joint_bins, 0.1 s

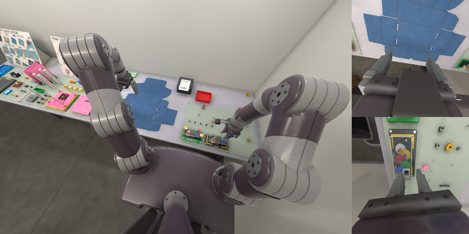R joints 5 6 40 116 0 18 74, 328 -211 88, -1 0 -100, 98 20 -1, 33. L joints 33 27 6 95 0 53 -33, 416 417 213, 0 0 -100, 0 -100 0, 94. Torso joints 698. Base. Camera 5 17 753, 48 12 -87, 24 -97 0

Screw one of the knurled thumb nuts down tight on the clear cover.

125 135 125 119 131 134 89 89 128 128 128 128 128 128 128 255 128 128 128 128
